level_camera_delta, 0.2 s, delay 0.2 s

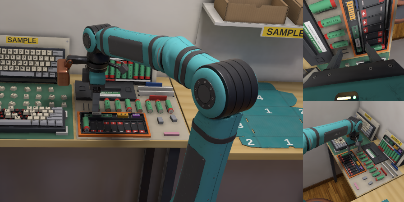R -82 864 1411, 0 100 0, 15 0 -99, 70. Camera 917, 6 51 86, 99 -12 0

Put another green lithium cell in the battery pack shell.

R510512549501499500500
